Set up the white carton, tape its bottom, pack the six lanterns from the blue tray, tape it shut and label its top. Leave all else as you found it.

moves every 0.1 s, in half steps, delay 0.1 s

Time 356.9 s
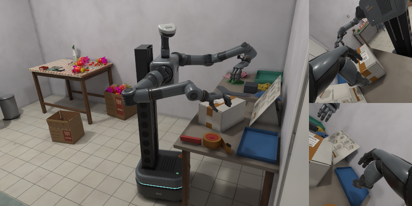C524 R590644557549587511585450518052t517512623i527581625m506581624r484581621e459624558 L644638666484598486575521563066t517495624i527412625m506412625r484412621e606620736

L500500500
hold
hold
hold
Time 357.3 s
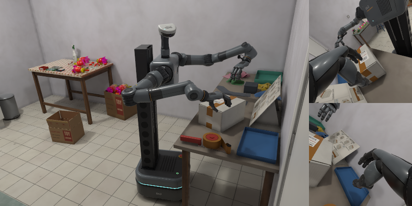C524 R590644557549587511585450518052t517512623i527581625m506581624r484581621e459624558 L644638666484598487575521563066t517495624i527412625m506412625r484412621e606619736

hold
hold
hold
hold
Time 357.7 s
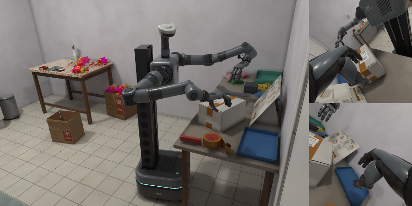C524 R590644557549587511585450518052t517512623i527581625m506581624r484581621e459624558 L644638666484598487575521563066t517495624i527412625m506412625r484412621e606619736

done
